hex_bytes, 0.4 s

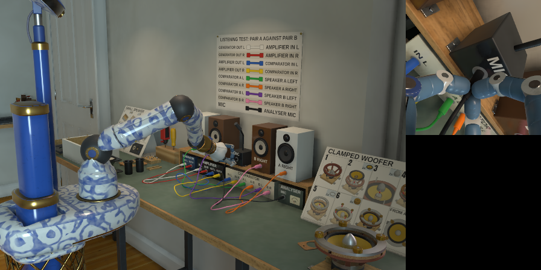R 140 502 1898, 67 49 56, 74 -44 -51, 6, tips 0 -13 133, 7 3 130, -12 6 133. Base. Camera 642, 0 20 98, 100 0 0

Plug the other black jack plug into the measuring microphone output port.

81480C78D8147F47F7E668007B37FF84A82380D7BC82B801800800800
